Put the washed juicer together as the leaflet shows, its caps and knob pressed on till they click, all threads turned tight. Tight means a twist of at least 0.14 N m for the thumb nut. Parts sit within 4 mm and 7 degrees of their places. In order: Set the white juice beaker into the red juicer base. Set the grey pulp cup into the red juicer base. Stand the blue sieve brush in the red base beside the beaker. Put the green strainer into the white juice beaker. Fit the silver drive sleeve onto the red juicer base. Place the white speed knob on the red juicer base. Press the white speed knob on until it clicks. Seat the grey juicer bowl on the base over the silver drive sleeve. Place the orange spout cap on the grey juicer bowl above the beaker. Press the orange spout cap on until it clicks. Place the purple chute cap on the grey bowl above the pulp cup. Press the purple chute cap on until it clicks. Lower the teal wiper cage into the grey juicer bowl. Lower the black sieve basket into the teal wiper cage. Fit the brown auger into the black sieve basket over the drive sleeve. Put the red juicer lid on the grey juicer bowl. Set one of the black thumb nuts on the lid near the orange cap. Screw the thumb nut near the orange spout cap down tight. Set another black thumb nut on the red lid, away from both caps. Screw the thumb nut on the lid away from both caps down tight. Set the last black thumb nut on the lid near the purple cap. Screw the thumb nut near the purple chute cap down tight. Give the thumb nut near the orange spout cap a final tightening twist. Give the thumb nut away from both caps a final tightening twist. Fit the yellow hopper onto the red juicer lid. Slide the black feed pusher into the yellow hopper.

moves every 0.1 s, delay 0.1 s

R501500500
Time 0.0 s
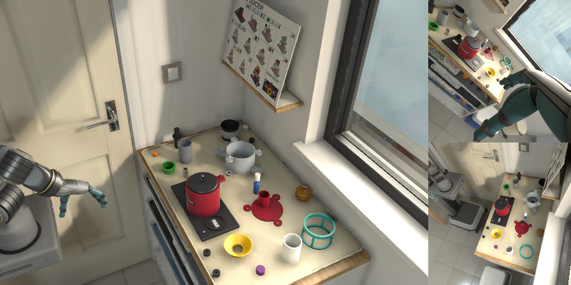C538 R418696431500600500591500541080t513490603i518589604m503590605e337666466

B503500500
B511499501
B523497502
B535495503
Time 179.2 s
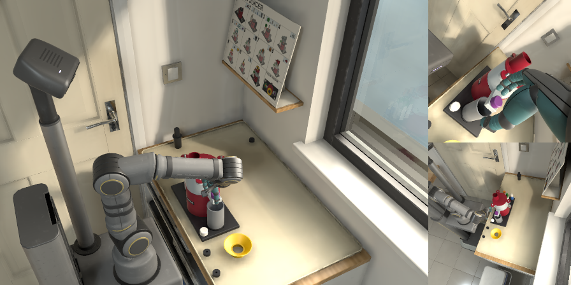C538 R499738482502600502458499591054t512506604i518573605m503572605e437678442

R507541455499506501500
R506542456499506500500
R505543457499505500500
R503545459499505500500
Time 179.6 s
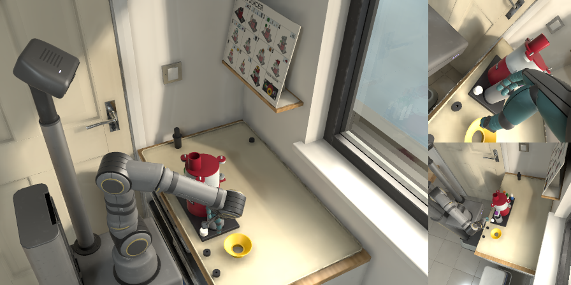C538 R501753465501600501465499594054t512506604i518573605m503572605e440677444

R502548463499504501500
R502551468499504501500
R502552475499503501500
R501547484499502500500
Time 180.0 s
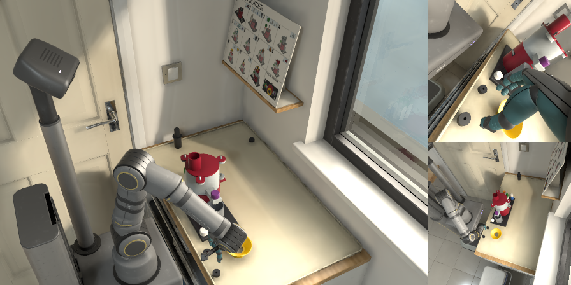C538 R502769454500600501469499595054t512506604i518573605m503572605e451678448

R500537492
R500521497
R501509499
hold
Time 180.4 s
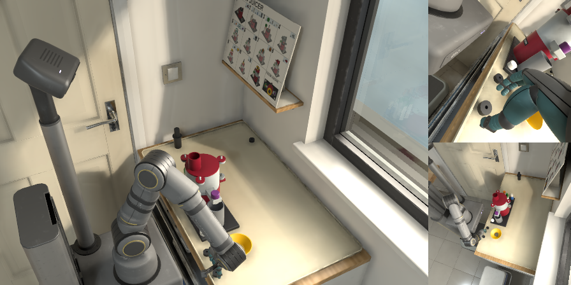C538 R502783449500600500471500596054t512506604i518573605m503572605e463682451

hold
hold
R501506500t500505500i500495500m500495500
R501513499
R501516499t500505500m500495500
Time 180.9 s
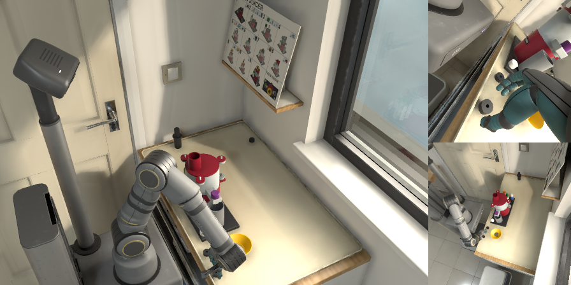C538 R502785449500600500471500596050t512508604i517571605m503571605e464682451

R501513499t500505500i500496500m500496500
R501508499t501509499i500494499m500497499
Rt500501500i500498500m500498500
Rt500507499i500495499m500497499
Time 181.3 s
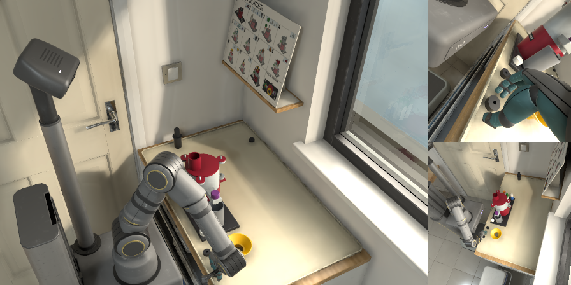C538 R503789449500600500471500596037t513515604i517565605m503566605e469684452

Rt500498500i500501500m500500501
hold
Rt500500501i500499501m500498501
R500501501t500507501i500492501m500492500
R500502501t500511500i500489500m500487499
Rt500512500i500487500m500487500
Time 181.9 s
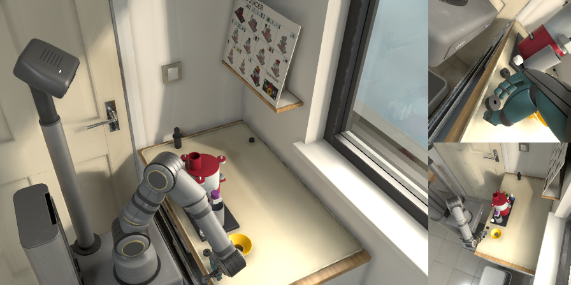C538 R503789449500600500471500596034t513516605i517562606m503563606e469684452

Rt500502499i500497499m500498499
Rt500505498i500496498m500501499
R500498499t501510497i500494497m500500498
R500483500t501509498i500495499
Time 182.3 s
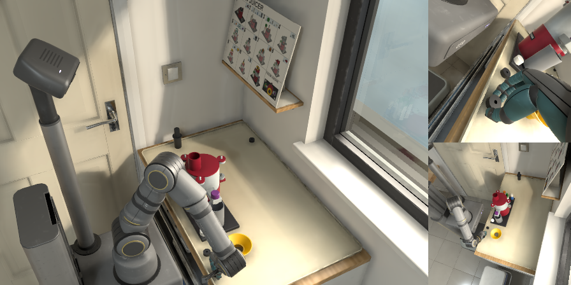C538 R503790449500600500471500596021t513522604i518556605m503555605e469684452

R500465500t501509498i500494498
R499449503500499500500i499493498m500498499
R498441507500497500500t501509498i499492498m500497499
R495440515500492500500t501510498
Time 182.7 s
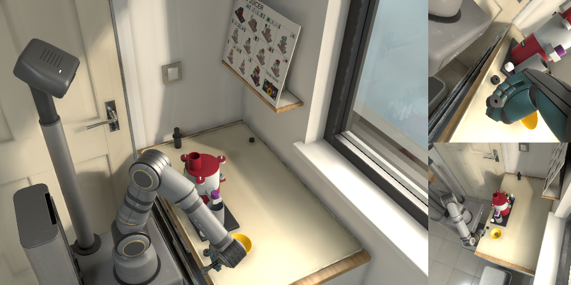C538 R502777450500600500470500596020t513523604i518556605m503555604e460681450

R491442523500488501500
R487447532500484501500i500492498
R484451539500481501500
R481456544501478501500
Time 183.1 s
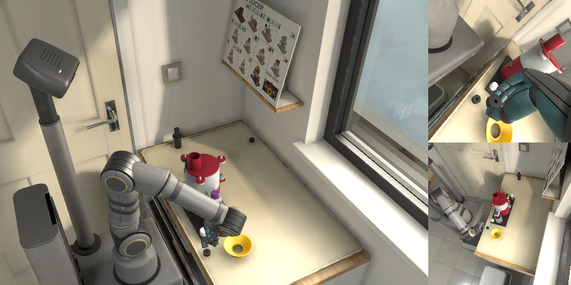C538 R499758457500600499459501591019t513523604i517556605m503554604e444678445

R480460546501476500500
R479462548501475500500
R478464549500475501500
R477465550500475501500
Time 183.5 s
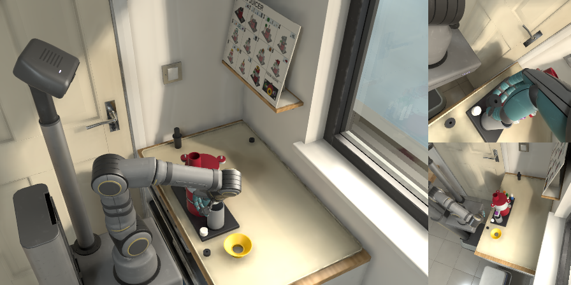C538 R491742475501600500432501573019t513523604i518556605m503554604e437678442

R477467551501474501500
R477468551501474501500
R478469552501474501500
R479471553501474500500
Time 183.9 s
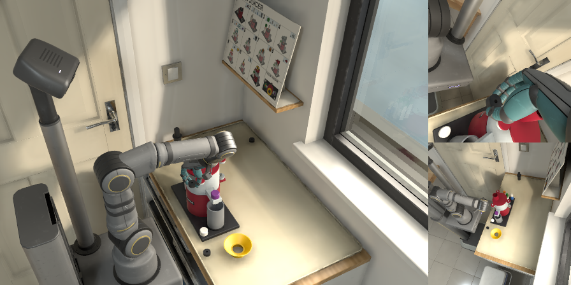C538 R482729493500600499412501548019t513523604i518556605m503554604e439677444

R480473555501473500500
R483479558501473500500
R487486559500473501500
R494503559500475501500
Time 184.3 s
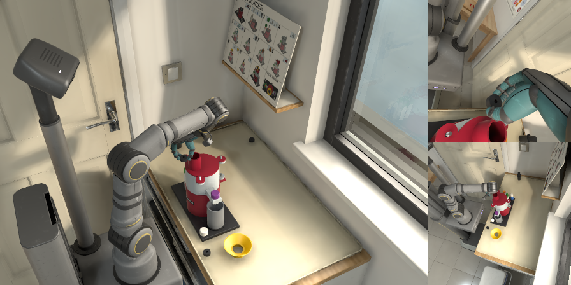C538 R475720513501600500401501516019t513523604i518556605m503554604e446678454

R499518554500478501500
R502530540501485500500
R502532523501491500500
R502522509
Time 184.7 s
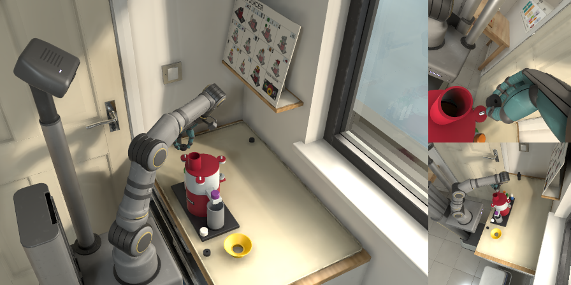C538 R474725530500600499400500492019t513523604i518556605m503554604e456684472

R501511502t502508498i499493498m501499500
R501502500501500500500t502506498
R501500499
Ri500494499
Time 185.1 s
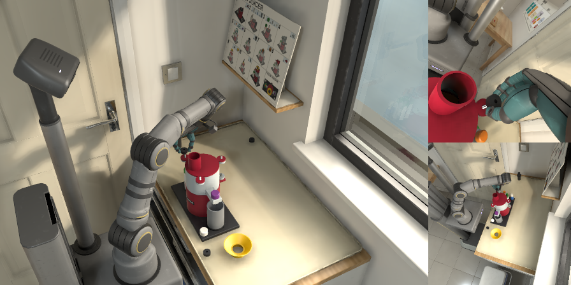C538 R474731533500600500401500488020t513523604i517556605m504555605e457685474

hold
R502503499498500499500
R503506500497500498500
R502510500
